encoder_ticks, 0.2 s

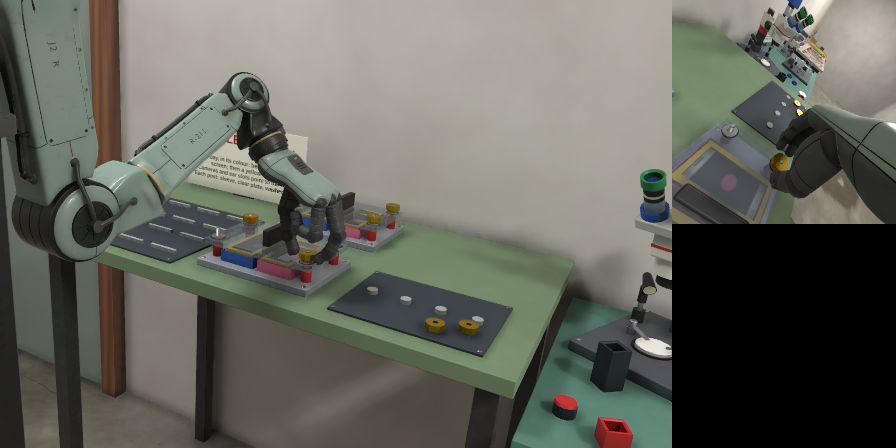R joints 15 1 117 -40 -107 67, 435 -221 67, -1 -2 -100, -12 -99 2, 34, tips 19 30 148, 31 83 150, 8 83 150, -13 49 80. Torso joints 667. Camera -491 -542 431, 91 27 -31, 31 -95 8
2214,2057,3376,1593,830,2806,34,19,30,148,31,83,150,8,83,150,-13,49,80,667

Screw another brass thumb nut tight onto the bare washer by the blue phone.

2222,2067,3407,1591,812,2763,34,19,30,148,31,83,150,8,82,150,-13,49,80,667
